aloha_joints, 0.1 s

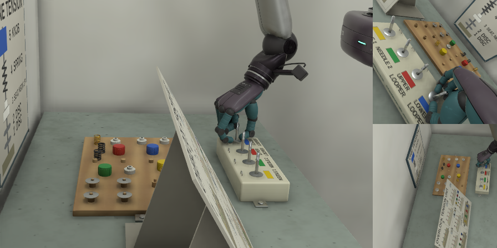R joints 20 66 -12 128 -52 -54 -7, 350 -61 25, 0 0 -100, 86 50 0, 9, tips 17 30 107, 18 63 108, 6 45 63, -10 43 56, -22 42 51. Torso joints 841. Base. Camera 511 1062 423, -4 -95 -30, -100 3 5
[0.348, 1.152, -0.204, 2.239, -0.899, -0.939, -0.118, 0.10, 0.017, 0.030, 0.107, 0.018, 0.063, 0.108, 0.006, 0.045, 0.063, -0.010, 0.043, 0.056, -0.022, 0.042, 0.051, 0.841, 0.000, 0.000, 0.000]

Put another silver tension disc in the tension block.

[0.349, 1.154, -0.204, 2.238, -0.899, -0.940, -0.119, 0.07, 0.018, 0.031, 0.105, 0.018, 0.061, 0.108, 0.007, 0.045, 0.064, -0.010, 0.042, 0.057, -0.022, 0.042, 0.051, 0.841, 0.000, 0.000, 0.000]
